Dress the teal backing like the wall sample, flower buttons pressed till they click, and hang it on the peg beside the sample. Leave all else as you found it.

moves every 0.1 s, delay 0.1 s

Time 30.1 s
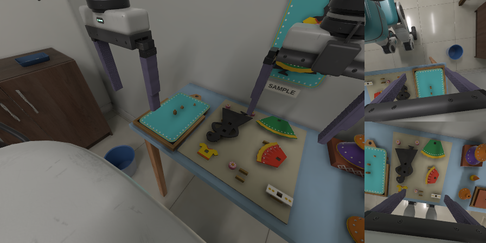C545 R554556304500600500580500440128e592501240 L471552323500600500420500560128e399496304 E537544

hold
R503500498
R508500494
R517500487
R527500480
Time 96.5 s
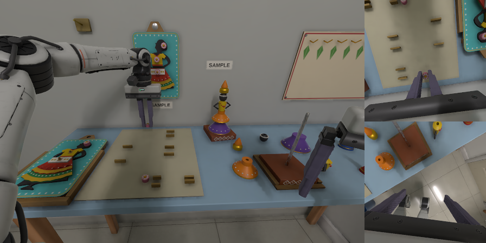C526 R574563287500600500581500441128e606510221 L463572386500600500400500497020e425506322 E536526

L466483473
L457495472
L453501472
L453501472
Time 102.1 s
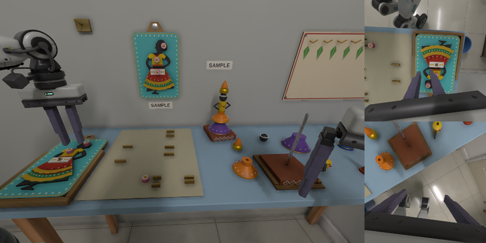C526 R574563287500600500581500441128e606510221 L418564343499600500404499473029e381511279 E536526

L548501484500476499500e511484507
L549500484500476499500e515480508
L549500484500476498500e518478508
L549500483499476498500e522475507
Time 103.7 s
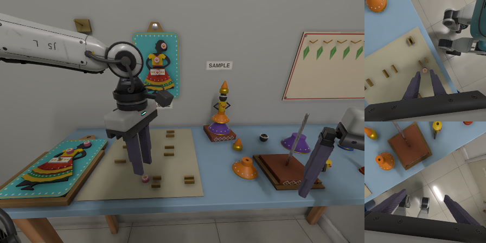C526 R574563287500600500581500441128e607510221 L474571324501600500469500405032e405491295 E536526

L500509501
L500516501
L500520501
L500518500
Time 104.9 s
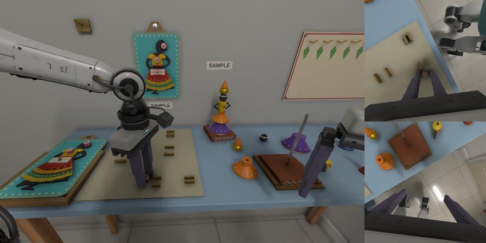C526 R574563287500600500581500441128e607510221 L474583324501600500469500405032e406493298 E536526

hold
hold
hold
hold
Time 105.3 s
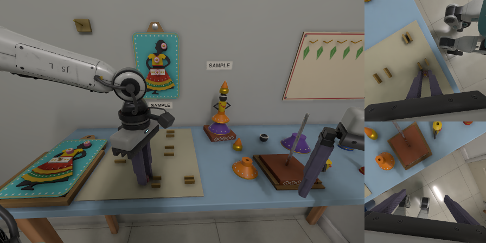C526 R574563287500600500581500441128e607510221 L474583324500600500469500405020e407493299 E536526

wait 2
L500494500
L500486500
L500475500
L497466501
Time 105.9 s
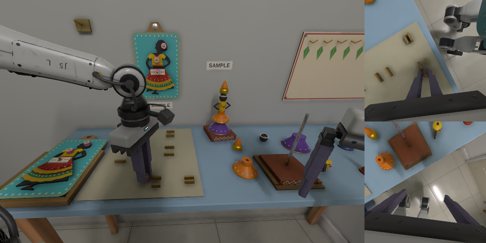C526 R574563287500600500581500441128e607510221 L474580324500600500469500405020e406492298 E536526

L486466503
L473472505500500500500
L460484507e470520484
L452494509e467526484
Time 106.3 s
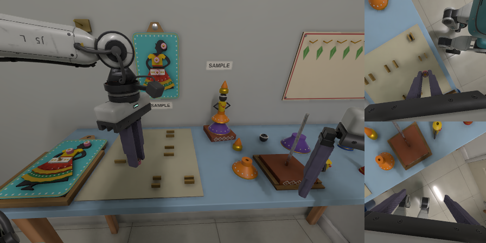C526 R574563287500600500581500441128e606510221 L468566325501600500469500405020e400494292 E536526

L448500510e468529483
L447501510e474525481
L447501510e479519478
L447501510e484513476
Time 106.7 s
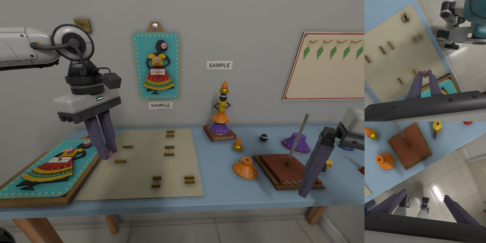C526 R574563287500600500581500441128e607510221 L449564329502600500469500405020e386506284 E536526

L447501510
L447501510
L447500510
L449502510
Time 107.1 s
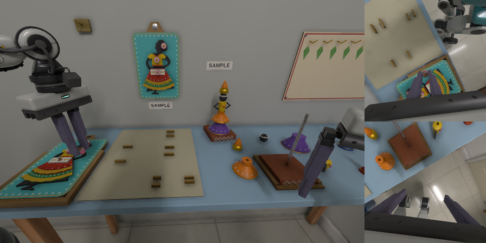C526 R574563287500600500581500441128e607510221 L424564334502600500468500405020e380512274 E536526

L457509509
L468516506
L481517504
L492514502
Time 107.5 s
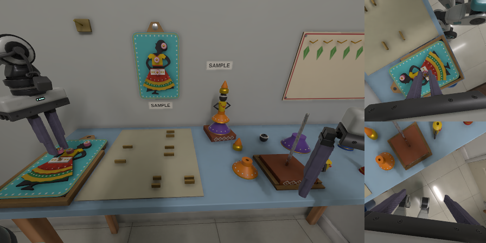C526 R574563287500600500581500441128e607510221 L407568337502600500468500405020e377515269 E536526

L499508500
L500503499
hold
hold
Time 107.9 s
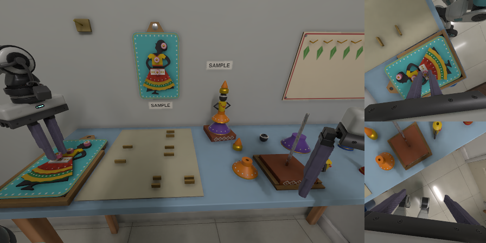C526 R574563287500600500581500441128e607510221 L405572337501600500469500405020e377515268 E536526

hold
L500502501
L500504501500500501500
L500506500
L500506500
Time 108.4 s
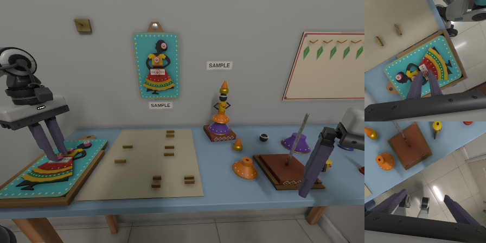C526 R574563287500600500581500441128e607510221 L405573338500600500469500405020e377515268 E536526

L499505500
L500505500
L500506500
L500508500
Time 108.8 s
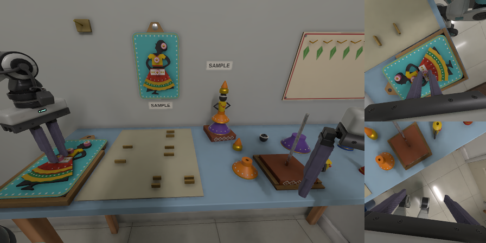C526 R574563288500600500581500441128e606510222 L404575338500600500469500405020e377516268 E536526

L500510500500500500500
L500513500
L500515500
L500515500
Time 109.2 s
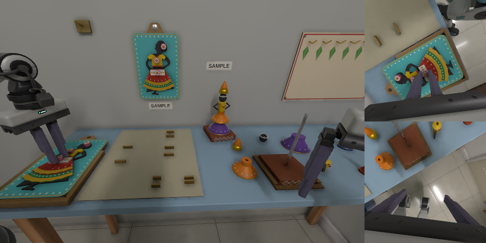C526 R574563288500600500581500441128e606510222 L404576338500600501469501405021e376516268 E536526

L500514500
hold
hold
L500506500
L500501500499500500510
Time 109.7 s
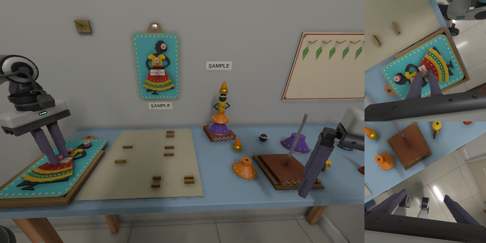C526 R574563288500600500581500441128e606510222 L404576338500600501469501405020e376516268 E536526

L500500500499500500509
hold
hold
hold
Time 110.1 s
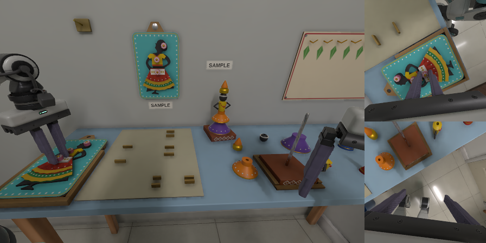C526 R574563287500600500581500441128e606510221 L404576338500600500469500405023e377516268 E536526

hold
L500499500
L500494500
L500488500500498500507
L500479501500491500500
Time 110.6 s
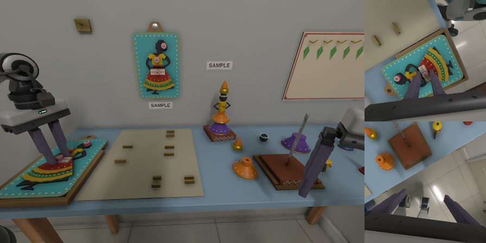C526 R574563287500600500581500441128e607510221 L404575338500600500469500405029e377515268 E536526

L500474503500482500521
L501479505500471499500
L501487506500463499513
L500493506500460499500
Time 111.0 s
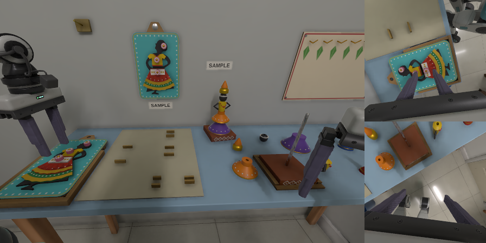C526 R574563287500600500581500441128e606510221 L405566339500600500495500400050e379511269 E536526

L500496507501458500514
L501498507500458500500
L501499507500458499513
L500501507500458499500
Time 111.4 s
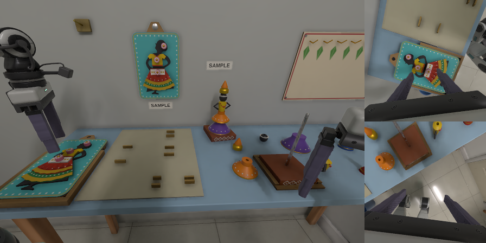C526 R574563287500600500581500441128e606510221 L405563342500600500554500416077e382505270 E536526

L500501506500459500512
L500502506500461500500
L500503506500463500510e503496503
L500506505500465500500e501500503
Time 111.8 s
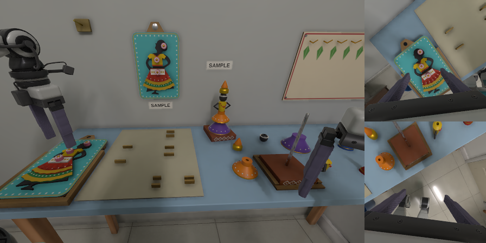C526 R574563287500600500581500441128e606510221 L405564344501600500590499456103e386499271 E536526

L501508505501469500500
L500510503500479500500
L500510501500490500500
L500507500500496500500
